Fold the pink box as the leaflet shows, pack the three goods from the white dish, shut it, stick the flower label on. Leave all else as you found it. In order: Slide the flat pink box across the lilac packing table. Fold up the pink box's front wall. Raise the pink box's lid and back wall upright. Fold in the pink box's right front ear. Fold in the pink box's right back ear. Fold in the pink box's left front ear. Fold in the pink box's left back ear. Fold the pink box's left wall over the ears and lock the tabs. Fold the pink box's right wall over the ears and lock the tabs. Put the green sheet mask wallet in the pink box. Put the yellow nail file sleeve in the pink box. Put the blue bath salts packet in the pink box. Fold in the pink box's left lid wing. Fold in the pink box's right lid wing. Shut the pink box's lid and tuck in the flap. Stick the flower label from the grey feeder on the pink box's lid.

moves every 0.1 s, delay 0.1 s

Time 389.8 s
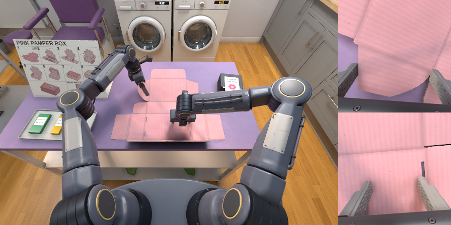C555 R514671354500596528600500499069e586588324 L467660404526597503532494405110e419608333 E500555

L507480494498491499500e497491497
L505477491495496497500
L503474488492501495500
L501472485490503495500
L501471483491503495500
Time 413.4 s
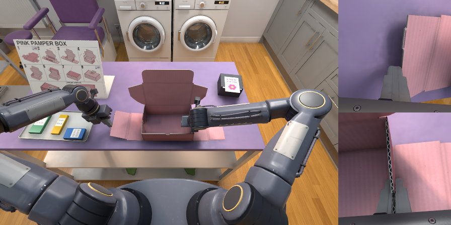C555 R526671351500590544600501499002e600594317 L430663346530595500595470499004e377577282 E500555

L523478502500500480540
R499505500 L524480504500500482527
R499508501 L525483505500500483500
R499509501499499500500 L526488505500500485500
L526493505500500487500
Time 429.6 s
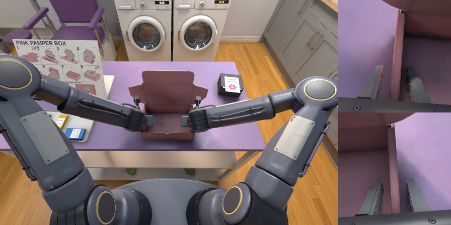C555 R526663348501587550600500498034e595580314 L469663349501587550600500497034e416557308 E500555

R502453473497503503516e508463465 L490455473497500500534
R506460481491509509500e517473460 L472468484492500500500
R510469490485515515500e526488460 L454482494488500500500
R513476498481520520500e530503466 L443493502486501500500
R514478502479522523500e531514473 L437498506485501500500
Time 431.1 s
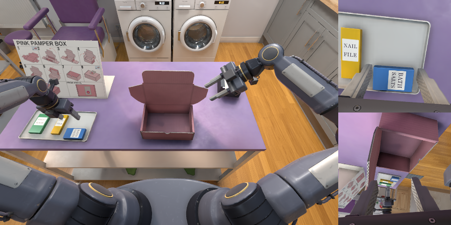C555 R538616357424565498516515402050e620586289 L382653349501599511600499495068e391554274 E500555

R497485526487514514500e497512511 L434508505496500501500
R499494509495506505500 L432508506496500501500
L434508505495500501500
R500500499501500500500 L437508506495500501500
L457505505
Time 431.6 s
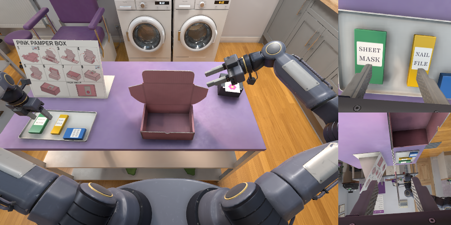C555 R537611367414550502497499400050e619591294 L346657352501600501600499495068e380572283 E500555

L483501502
L498498500
R501499498
hold
hold
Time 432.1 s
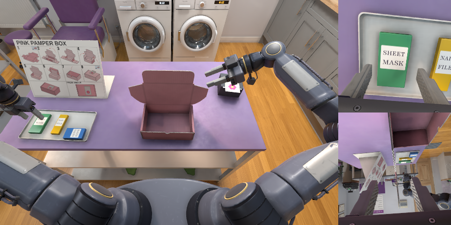C555 R537611367414550502497500400050e619591294 L338658353500600500600500495068e378581288 E500555

hold
L502498500
hold
hold
hold
R487508498502500500500 L500511498
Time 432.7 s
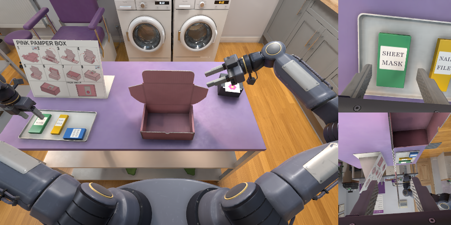C555 R537611367414550502497500400050e619591294 L338658353500600500600500495068e378580288 E500555

R474515498503501500500 L499521496500501500500
R470517499 L498523496e494513500
R473516499501500500500 L499518498e495512500
R475514499 L500515498
R478513499e494509512 L501512499
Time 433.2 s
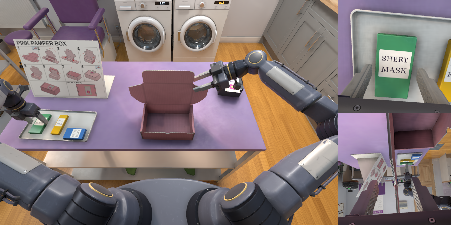C555 R524619367414550504497503400050e617593298 L338668352500600500600500494068e376585288 E500555

R487507499e496506508 L501507499
R496503500
hold
R501499499500500500497 L500498499500500500497
hold
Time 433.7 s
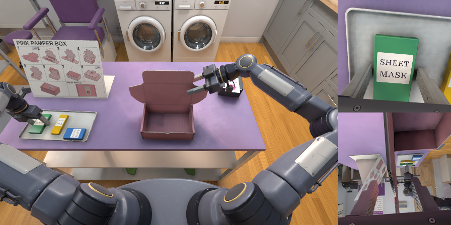C555 R519622367414550504497503400050e616595301 L338671352500600500600500494068e376587288 E500555

hold
hold
R501500499500500500497
L501499499500500500497
R501499499500500500497
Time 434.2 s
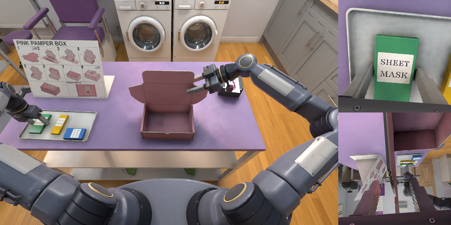C555 R519622367414550504497503400044e615595301 L338671352500600500600500494062e376587288 E500555

L501499499500500500497
R500499499501500500497
L501499499500500501497
R501500499500500500497
L500499499500500500497
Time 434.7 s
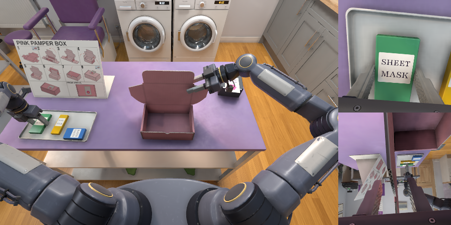C555 R518622367414550504497503400035e615595301 L338671352500600500600500494057e376587288 E500555

R501499499500500501497
hold
R500499499500500500497
hold
R501500499500500500497
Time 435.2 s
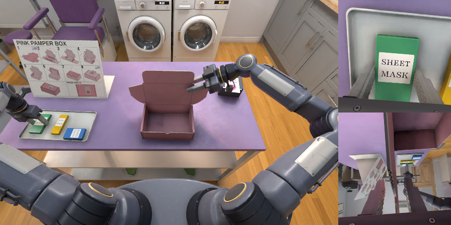C555 R518622367413550504497503400029e616595301 L338671352500600500600500494057e376587288 E500555

hold
R501499499500500500497
hold
R500499499500500500497
hold
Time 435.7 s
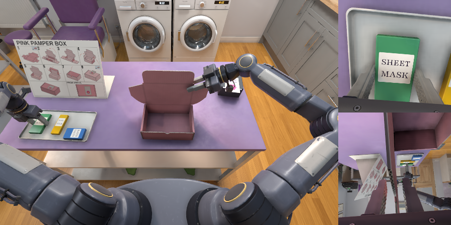C555 R519622367414550504497503400020e615595301 L338671352500600500600500494057e376587288 E500555

R501500499500500500497
hold
R501499499500500500497
hold
R500499498501500500497
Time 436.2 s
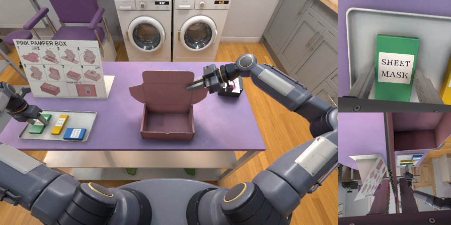C555 R519622367414550504497503400014e615595301 L338671352500600500600500494057e376587288 E500555

hold
R501500499500500500497
hold
R501499499500500500497
hold
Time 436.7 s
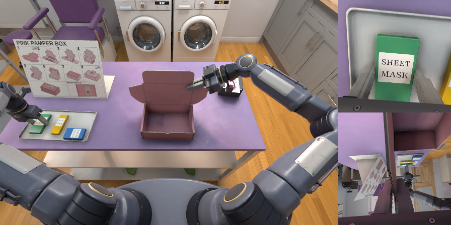C555 R519622367414550504497503400003e615595301 L338671352500600500600500494057e376587288 E500555

hold
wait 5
R502499500499500501500 L507480499
R502499500498500501500 L516463499
R502499501498500500500 L532462500
R501499501498500500500 L547473500
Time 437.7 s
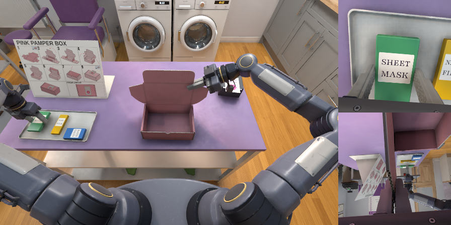C555 R519622367413550504497502400002e616595301 L341663352500600500600500494057e377581287 E500555

R500499501498500500500 L557482501e514469491
R500499501498500501500 L565486502500499500500e516472493
R501499501498500501500 L568489502
R501499502498501500500 L569489502
R501499501498500500500 L566490502
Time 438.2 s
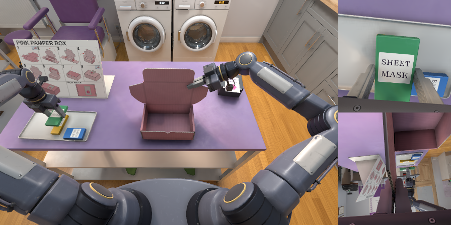C555 R519622368413550502497498400002e614595303 L371653353499600500600501495057e386563282 E500555

R500499501498500500500 L567490502
L567490502500499499500e515488507
L567490502e514491509
L566490501e515493512
L567491501
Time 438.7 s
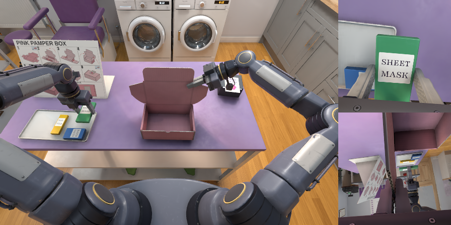C555 R519622369414551501497496400002e613594304 L407649354500600500600500496057e395555285 E500555

L567493501
L567495500
L568496498500499500500
L567498497e520504527
L566498498
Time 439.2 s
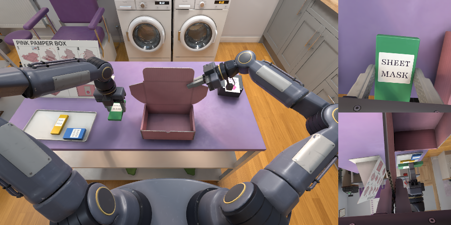C555 R519622369414551501497496400002e613594304 L444646354499600500600501497057e406552295 E500555

L565499498
L565502498
L560507498e532512529
L549519498e528516528
L533531498e522518525
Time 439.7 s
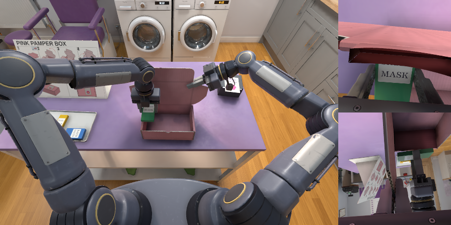C555 R519622369414550501497496400002e613594304 L479647353499600500600501497057e422556310 E500555

L518540499e516520522
L507544499e510521520
L501537499
L499526499501500499510
L499513499
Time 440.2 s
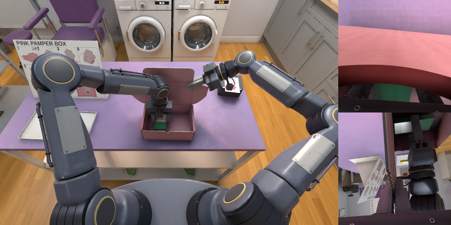C555 R519622369414550501497496400002e613594303 L489667353499600499600501497057e431566322 E500555

hold
L499500499500500500500
hold
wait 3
R498499499 L499499499
L498499499
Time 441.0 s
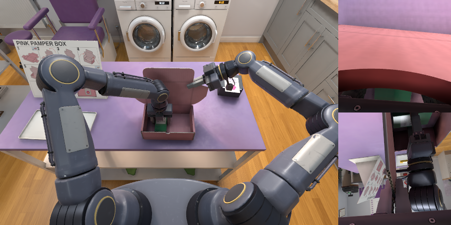C555 R519622369414550501497496400002e613595304 L489671353500600500600500497067e431568323 E500555

hold
hold
hold
L500476499
L499453499500500500497
L494447498e488478479
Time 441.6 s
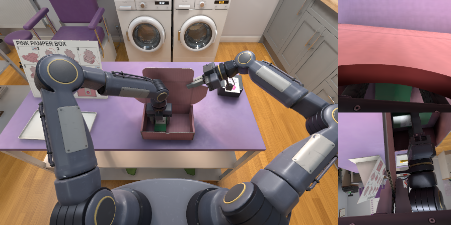C555 R518622369414550501497496400002e613594303 L488667352500600500600500497067e430566321 E500555

L486453498e484482479
L469469496500500500497e477485477
L453482494e470487473
L442491492499501500497
L437496492
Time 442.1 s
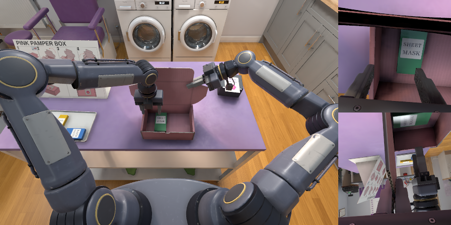C555 R518622369414550501497496400002e613594304 L476646351500600500600500497062e419555308 E500555

L435499493500500500497
L436501494
L436504496500501500497e477498474
L435506498e479502479
L436508500e482504483
